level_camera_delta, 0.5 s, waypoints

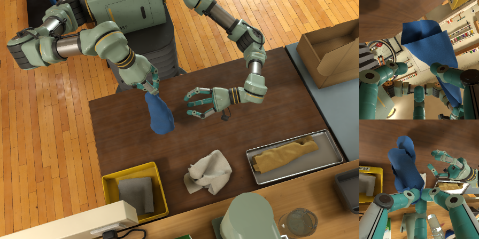R -145 805 479, 33 94 -5, 94 -33 -2, 2, tips 0 -7 145, 7 7 146, -6 7 146. L -35 991 512, -98 19 -9, 9 0 -100, 41, tips 0 28 147, 25 -14 147, -25 -14 147. Base. Camera 1953, -7 91 42, 100 7 0

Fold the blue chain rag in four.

R480506498513526501498t500511493i495494497m504494497 L486498488500508491501t500501499i501500499m499501499 B500500500
